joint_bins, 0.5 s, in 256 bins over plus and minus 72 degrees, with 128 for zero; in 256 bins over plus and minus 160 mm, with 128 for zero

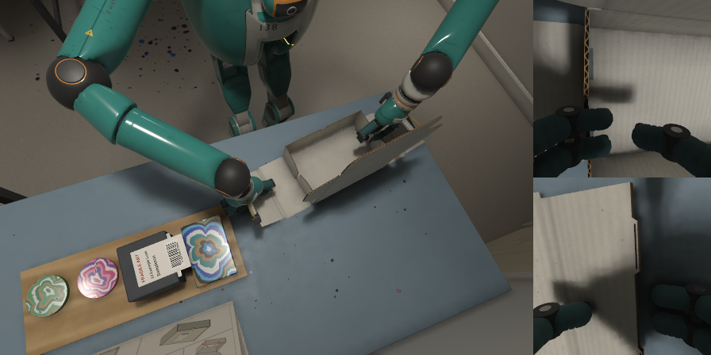R joints 71 65 -74 90 94 -67 128, 486 -264 9, -2 19 -98, -1 -98 -19, 44, tips 0 -31 130, 12 29 130, -12 30 130. L joints 91 50 -87 93 -83 62 -30, 489 85 63, 2 -22 -97, 0 -97 22, 14, tips 0 16 129, 12 -15 131, -12 -15 131. Torso joints 479. Base. Camera 671 -354 742, -28 20 -94, 47 88 4

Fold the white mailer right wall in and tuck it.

133 125 132 134 130 124 138 88 128 128 128 128 128 128 128 128 128 128 128 128 128 128 128 128 38 128 128 128 128 128 128 128 128 128 128 128 128 128
